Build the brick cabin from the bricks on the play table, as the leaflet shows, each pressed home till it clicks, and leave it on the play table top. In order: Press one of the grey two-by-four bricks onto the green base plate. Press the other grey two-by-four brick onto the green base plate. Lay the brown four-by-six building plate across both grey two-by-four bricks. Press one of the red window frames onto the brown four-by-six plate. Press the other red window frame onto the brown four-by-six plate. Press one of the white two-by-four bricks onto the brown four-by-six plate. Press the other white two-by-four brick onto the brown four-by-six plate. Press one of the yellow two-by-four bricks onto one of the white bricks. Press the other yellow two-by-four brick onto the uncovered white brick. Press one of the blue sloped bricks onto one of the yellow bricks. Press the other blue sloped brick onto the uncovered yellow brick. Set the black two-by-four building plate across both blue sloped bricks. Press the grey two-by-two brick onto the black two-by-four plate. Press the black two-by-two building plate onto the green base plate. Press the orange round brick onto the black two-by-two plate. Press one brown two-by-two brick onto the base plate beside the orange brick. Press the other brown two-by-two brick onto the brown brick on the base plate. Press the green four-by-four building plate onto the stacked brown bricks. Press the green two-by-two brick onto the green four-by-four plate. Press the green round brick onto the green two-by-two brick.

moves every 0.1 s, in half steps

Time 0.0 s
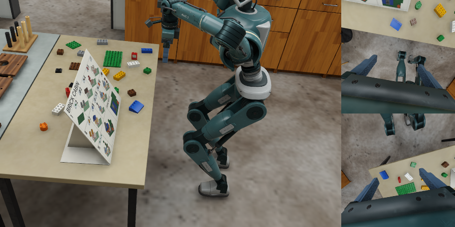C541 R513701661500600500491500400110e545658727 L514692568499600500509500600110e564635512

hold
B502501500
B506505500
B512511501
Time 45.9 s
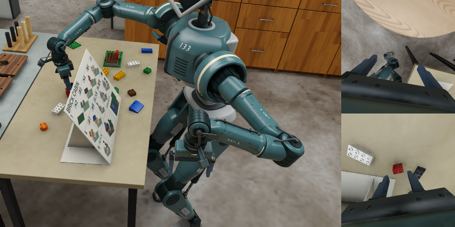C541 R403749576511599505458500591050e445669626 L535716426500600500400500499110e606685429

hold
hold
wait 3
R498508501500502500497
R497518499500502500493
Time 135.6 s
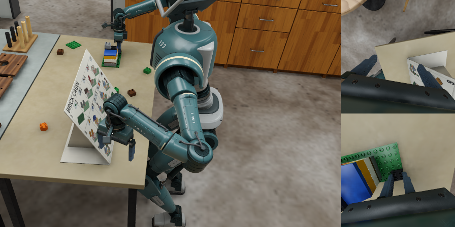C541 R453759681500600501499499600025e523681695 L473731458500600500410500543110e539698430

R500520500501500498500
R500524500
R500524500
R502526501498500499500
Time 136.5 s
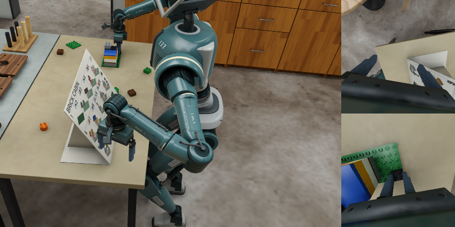C541 R452760681500600501499499600026e522681695 L473731458500600500410500543110e539698430

R500498500
hold
hold
R500500500
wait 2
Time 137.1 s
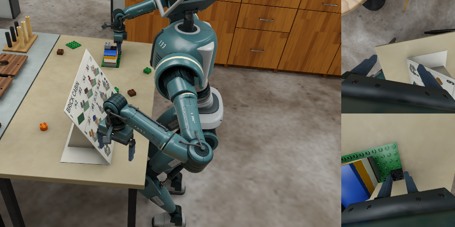C541 R453760681500600500499500600033e522681695 L473731458500600500410500543110e539698430

R500486500
R500470500
R500442500
R500418500
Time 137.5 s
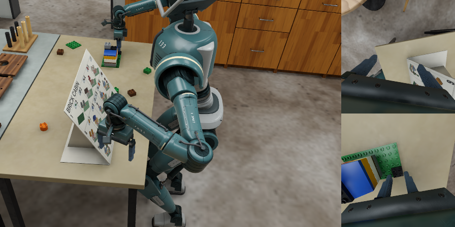C541 R453753681500600500499500600033e524680696 L473731458500600500410500543110e539698430

R499398502502500501500
R499392502
R500398500
R502408501
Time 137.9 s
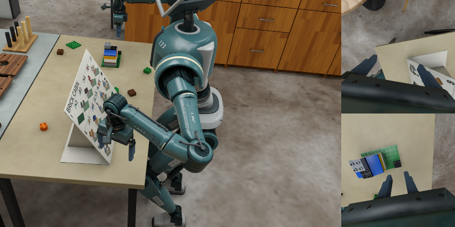C541 R452730681499600501499499600033e526679696 L473731458500600500410500543110e539698430

R500434500
R500460500
R500484500
hold
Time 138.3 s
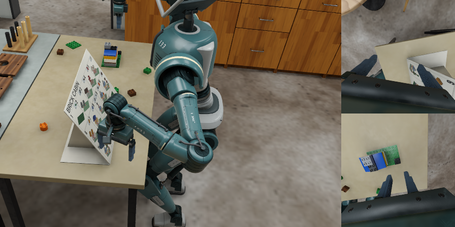C541 R453720681500600501499499600033e525678696 L473731458500600500410500543110e539698430

R498500499
hold
hold
hold
R500496500 L500496500
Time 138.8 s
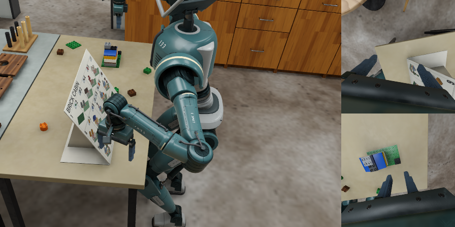C541 R453720681500600501499499600033e525678696 L473731458500600500410500543110e539698430

R500482500e498482499 L500482500e500482500
R500466500e498464499 L500466500e500464500
R500456500e498456499 L500456500e500456500
R500454500e498458499 L500454500e498458499
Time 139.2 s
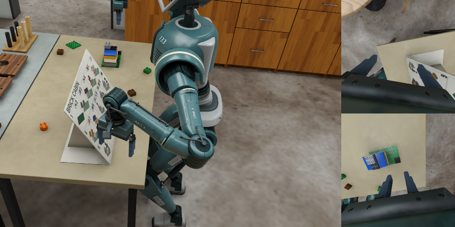C541 R453713681500600501499499600033e525672696 L473725458500600500410500543110e539692429

R500458500e498460499 L500458500e500460500
R500472500e500462500 L500470500e503464502
hold
R502500501
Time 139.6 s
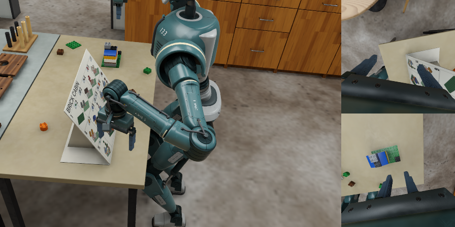C541 R453707681500600501499499600033e525665696 L473718458500600500410500543110e539685430

hold
hold
hold
B500501502
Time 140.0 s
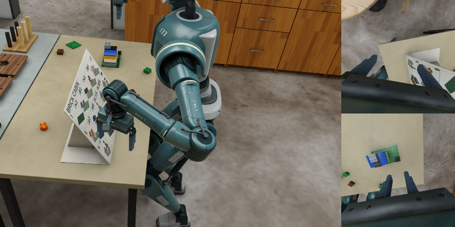C541 R453707681500600501499499600033e525665696 L473718458500600500410500543110e539685430

B498504510
B496508525
B493514542
B491518555
